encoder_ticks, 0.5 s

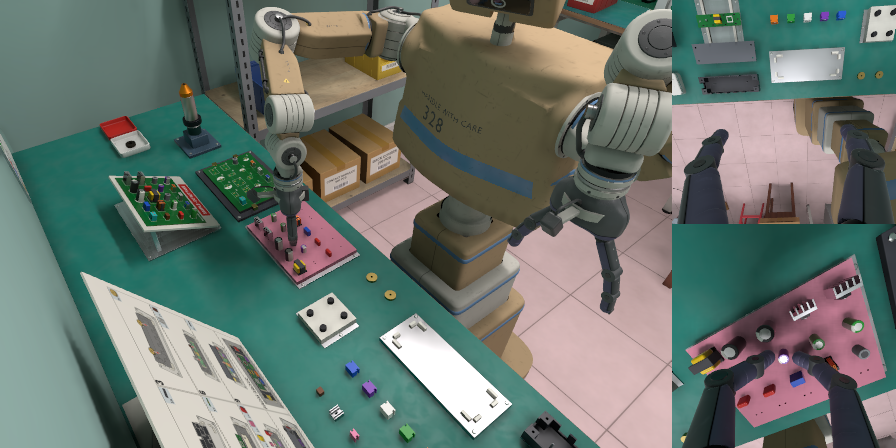R joints 104 14 -113 93 -69 10 -72, 407 -156 33, 0 0 -100, -49 -87 0, 19, tips 0 -18 146, 0 17 147. L joints 170 46 -133 123 -84 50 -120, 274 352 291, 0 0 -100, 0 -100 0, 126, tips 0 75 146, 0 -74 147. Torso joints 425. Base. Camera 785 528 787, -43 -59 -68, -81 59 0
3229,2211,762,3104,1259,2160,1225,19,0,-18,146,0,17,147,3983,2573,530,3452,1094,2616,680,126,0,75,146,0,-74,147,425,0,0,2048

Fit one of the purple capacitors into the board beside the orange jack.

3229,2211,762,3104,1259,2160,1225,0,0,-16,146,0,12,146,3983,2573,530,3452,1094,2616,680,126,0,75,146,0,-74,147,425,0,0,2048
